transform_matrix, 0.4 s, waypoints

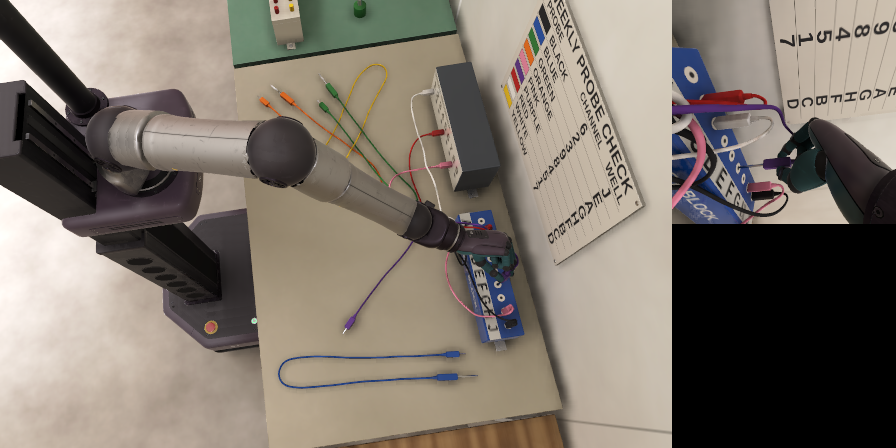R 748 -292 140, 37 -68 -63, 92 17 35, 0, tips 9 35 123, 16 57 125, 7 45 63, -10 43 56, -22 42 51. Base. Camera 422 -490 1168, 0 33 -94, 99 -14 -5
matrix: 0.126 0.922 0.367 0.748 0.711 0.173 -0.681 -0.292 -0.691 0.347 -0.634 0.140; gripper: 0.000; thumb: 0.009 0.035 0.123; index: 0.016 0.057 0.125; middle: 0.007 0.045 0.063; ring: -0.010 0.043 0.056; little: -0.022 0.042 0.051
base: 0.000 0.000 0.000

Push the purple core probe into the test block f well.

matrix: 0.065 0.948 0.311 0.749 0.708 0.175 -0.684 -0.292 -0.703 0.265 -0.660 0.137; thumb: 0.017 0.059 0.114; index: 0.020 0.033 0.113; ring: -0.010 0.044 0.056; little: -0.021 0.042 0.052
